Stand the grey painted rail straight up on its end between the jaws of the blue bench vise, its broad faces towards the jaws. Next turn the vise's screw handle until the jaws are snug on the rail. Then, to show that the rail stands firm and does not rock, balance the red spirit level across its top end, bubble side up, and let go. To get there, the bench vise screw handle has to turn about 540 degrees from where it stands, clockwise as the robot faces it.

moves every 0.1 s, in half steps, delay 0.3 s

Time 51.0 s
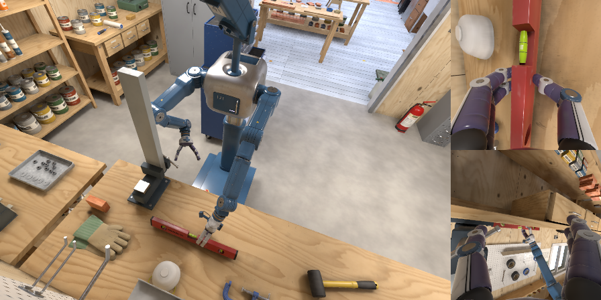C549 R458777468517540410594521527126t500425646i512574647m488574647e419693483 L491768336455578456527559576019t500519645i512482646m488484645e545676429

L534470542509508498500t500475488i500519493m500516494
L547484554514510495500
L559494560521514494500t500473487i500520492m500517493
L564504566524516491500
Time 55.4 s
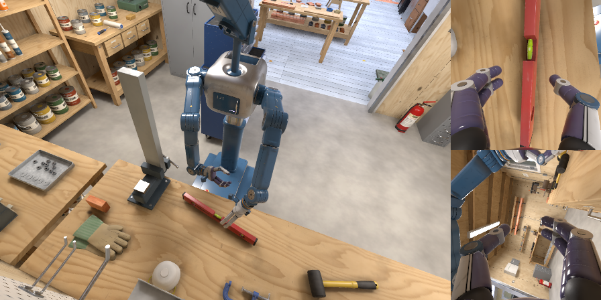C549 R521751414586475456509593464051t500465646i512534647m488534647e470687463 L524753360455589494551531580078t500549646i512453646m488453647e566647428

R466468439466500545500 L602448504501498510500
R463476442467502547500 L603448505500498508500
R461482446469502545500 L604450507498498510500
R459492450471502546500 L603450508497498508500
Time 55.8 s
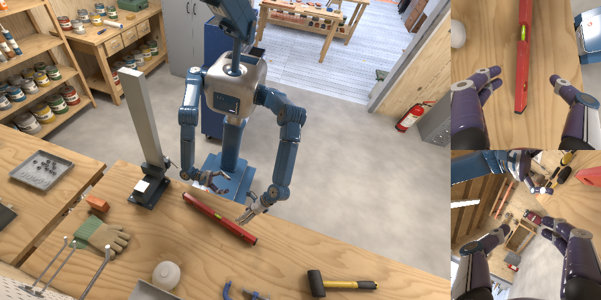C549 R518744399593491464484579441051t500465646i512534647m488534647e468676462 L542743359450586495550533580079t500549646i512452646m488452647e583641430

R459502453470502547500 L602450510497498508500
R462512456468502548500 L600448511495498510500
R469524463470500547500 L596452512495496510500
R476534471470500544500 L583458513495496507500
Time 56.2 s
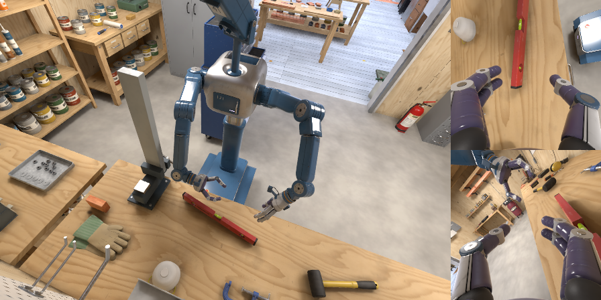C549 R510741386592513463462555425052t500465646i512534647m488534647e464669462 L562733360443582494546538580079t500549646i512452646m488452647e602638436

R482542478473498541500 L565470514497496506500
R492538488479498533500 L539482513
R497530494485498525500 L519490509
R501518501490498515500
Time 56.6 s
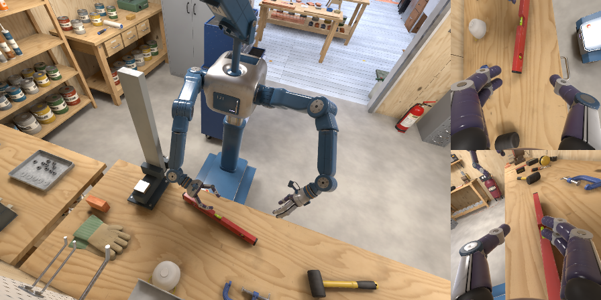C549 R502747376584534457449521417052t500465646i512534647m488534647e462668462 L579724361437577490542544579079t500549646i512452646m488452647e618640444

R503504506
hold
hold
hold
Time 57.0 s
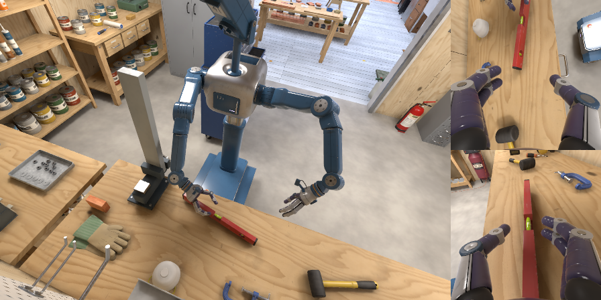C549 R500755372577544454448501415052t500465646i512534647m488534647e463672462 L584722361436576489541546579079t500549646i512452646m488452647e622641446

hold
hold
L504496507
R505496514
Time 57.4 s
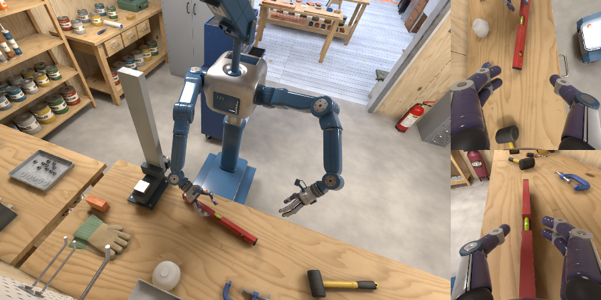C549 R500755372577544453448500415052t500465646i512534647m488534647e463672462 L584722361436576489541545579079t500549646i512452646m488452647e621641445

hold
hold
hold
R505510517500502500500
R505524517
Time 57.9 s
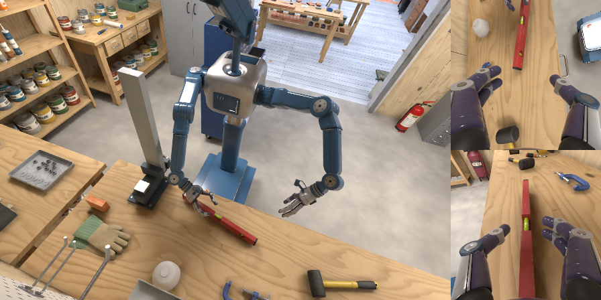C549 R500755372577544453448500415052t500465646i512534647m488534647e463672462 L583722361437576489541545579079t500549646i512452646m488452647e621641445

R506536519501502499500
R505542517
R505542520501500499500
R505536520
R506522521
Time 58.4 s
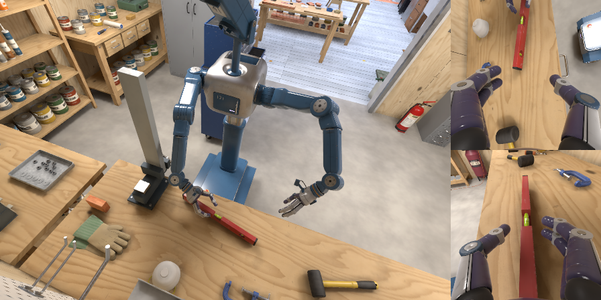C549 R500759372576544452447500415052t500465646i512534647m488534647e463676462 L583722361436576489541545579079t500549646i512452646m488452647e621641445

hold
hold
Rt500505500i500495500m500495500
hold
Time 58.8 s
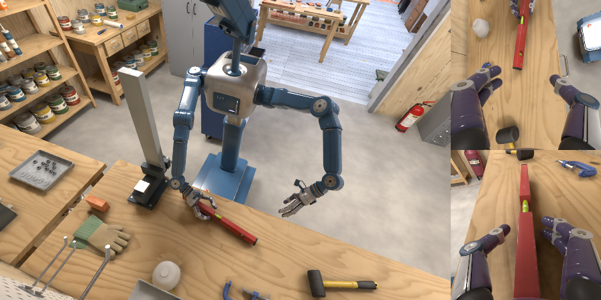C549 R500767372576544452447500415052t500465646i512534647m488534647e462685463 L583722361437576489541545579079t500549646i512452646m488452647e621641445

Rt500505500i500495500m500495500
Rt500506500i500494500m500495500
Rt500506500i500494500m500495500
Rt500506500i500494500m500495500
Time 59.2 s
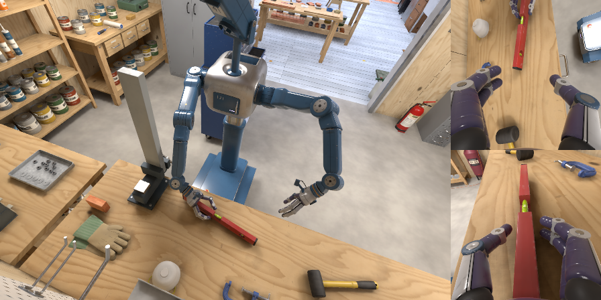C549 R499767372576544452447500415044t500469646i512530647m488530647e462685463 L583722361437576489541545579079t500549646i512452646m488452647e621641445

Rt500506500i500494500m500495500
Rt500506500i500494500m500495500
Rt500506500i500494500m500495500
Rt500506500i500494500m500495500
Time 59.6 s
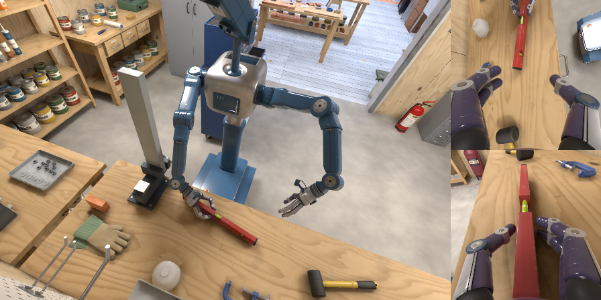C549 R500767372576544452447500415031t500476646i512524647m488525647e462685463 L583722361437576489541545579079t500549646i512452646m488452647e621641445

Rt500506500i500494500m500495500
Rt500500499i500499500m500495500
Ri500499499m500498500
Rt500513495i500489496m500491497
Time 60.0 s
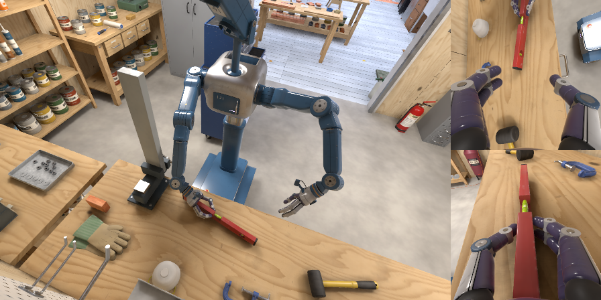C549 R500767372576544452447500415020t500481646i512518647m488519647e462685463 L583722361437576489541545579079t500549646i512452646m488452647e621641445

Rt500526489i500481492m500484493
Rt500533483i500475489m500478490
Rm500478490
hold
hold
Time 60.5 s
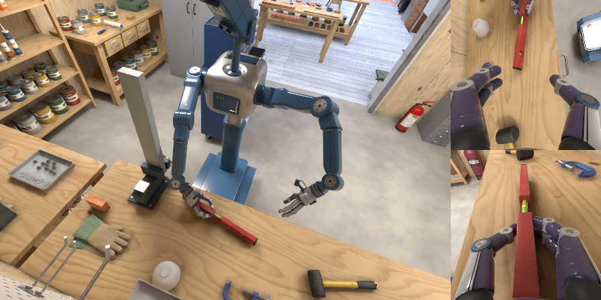C549 R500767372576544452447500415017t500483645i512516647m488517647e462685463 L583722361437576489541545579079t500549646i512452646m488452647e621641445

R506492521t500530484
R506484521
R506470519
R506456519
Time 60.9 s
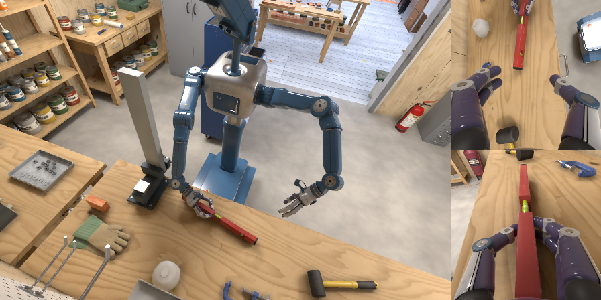C549 R500767372576544452447500415016t500484645i512516647m488517646e462685463 L583722361437576489541545579079t500549646i512452646m488452647e621641445

R506442516500500500500
R506436516
R506444516
R505450514500498497500
